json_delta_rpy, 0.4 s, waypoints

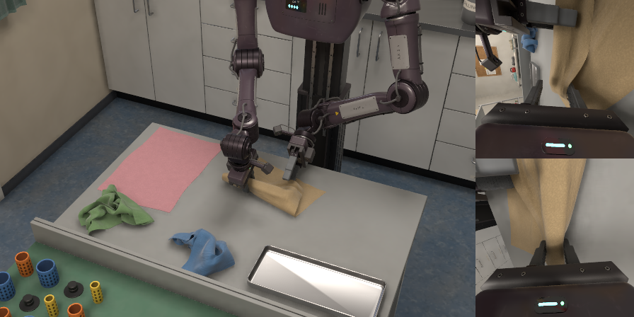R 413 -63 865, -37 0 -93, 93 -1 -37, 32. L 383 52 892, 88 0 -47, -47 1 -88, 48. Base. Camera 1699 501 2069, -71 -33 -62, -41 91 -1

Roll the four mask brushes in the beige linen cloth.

{"right": {"position": {"x": -0.1, "y": 0.1, "z": 0.1}, "grip": 0.26}, "left": {"position": {"x": -17.6, "y": 12.3, "z": 15.8}, "rotation": {"roll": 0.2, "pitch": 9.2, "yaw": 0.4}, "grip": 0.40}, "base": {"forward": 0.1, "left": 0.1, "turn_left": 0.0}}
